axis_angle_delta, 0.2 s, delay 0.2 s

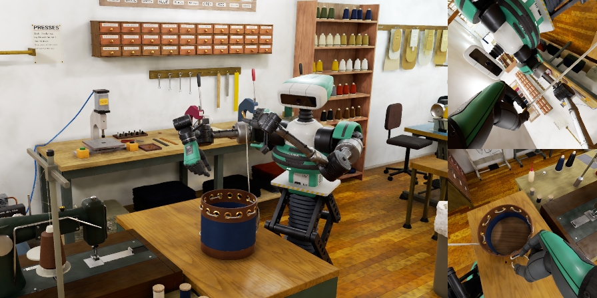R 507 -202 1136, -55 30 -77, 82 36 -45, 8, tips 15 30 125, 15 63 126, 6 43 74, -10 40 66, -21 39 59. L 412 -86 1346, -16 -99 0, 98 -16 14, 0, tips 16 -38 124, 17 -57 125, 7 -45 62, -10 -43 56, -22 -42 51. Base. Camera 2010 835 1708, -81 -52 -25, -54 84 2

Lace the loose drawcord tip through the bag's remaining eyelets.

right position: 1.2 -2.4 0.5; rotation: -0.21 -0.95 -0.24 7.9; gripper: 0.8; thumb: 0.0 -0.1 0.0; index: 0.0 0.0 0.0; middle: 0.0 0.0 0.0; ring: 0.0 0.0 -0.1; little: 0.0 0.0 -0.1
left position: -0.7 -1.0 6.5; rotation: -0.94 0.27 -0.19 21.2; thumb: 0.1 -0.8 -0.3; index: 0.1 0.8 -0.3; middle: 0.0 0.0 0.0; ring: 0.0 0.0 0.0; little: 0.1 0.1 0.0
base: 0.0 0.0 0.0
